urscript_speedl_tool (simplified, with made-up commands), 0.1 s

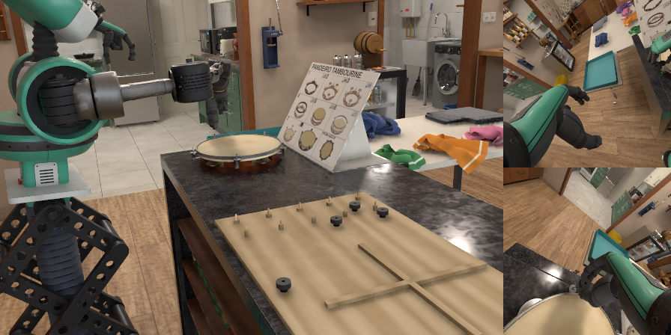R -146 350 1617, 1 100 1, -24 -1 97, 17, tips 15 31 124, 23 63 125, 6 64 125, -10 43 56, -22 42 51. L -466 126 1738, 3 100 1, -72 3 -70, 75, tips 15 -2 124, 24 -92 125, 7 -92 125, -10 -40 66, -21 -39 60. Base. Camera 444, -2 30 95, 100 6 0

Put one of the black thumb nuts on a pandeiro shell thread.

right: speedl(in_tool([0.006, -0.013, 0.034, 0.00, 0.00, 0.00]), a=5)
right: rq_move(249)
right: set_thumb([0.000, 0.000, 0.000])
right: set_index([0.000, 0.000, 0.000])
right: set_middle([0.000, 0.000, 0.000])
right: set_ring([0.000, 0.000, 0.000])
right: set_little([0.000, 0.000, 0.000])
left: speedl(in_tool([0.000, 0.000, 0.000, 0.00, 0.00, 0.00]), a=5)
left: rq_move(56)
left: set_thumb([0.000, 0.000, 0.000])
left: set_index([0.000, 0.000, 0.000])
left: set_middle([0.000, 0.000, 0.000])
left: set_ring([0.000, 0.000, 0.000])
left: set_little([0.000, 0.000, 0.000])
set_base([0.000, 0.000, 0.00])
